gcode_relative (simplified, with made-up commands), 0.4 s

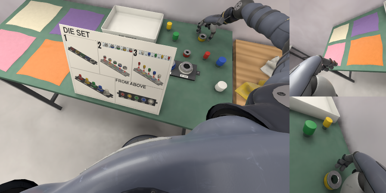R 586 -561 34, -1 0 -100, 97 25 -1, 62, tips 15 8 124, 23 85 126, 6 85 125, -10 41 66, -21 39 60. L 455 435 333, 0 0 -100, -100 0 0, 96, tips 15 12 123, 21 -106 124, 4 -106 125, -13 -107 122, -28 -104 102. Base. Head -20 66. Camera 106 -20 576, 38 -14 -91, -34 -94 0

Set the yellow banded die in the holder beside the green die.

T1 G91 G1 X-0.5 Y-0.2 Z-8.0 A0.0 B0.0 C0.0 S61.3
T1 M100 (thumb) 0.0 1.0 0.0
T1 M100 (middle) 0.5 -1.1 0.0
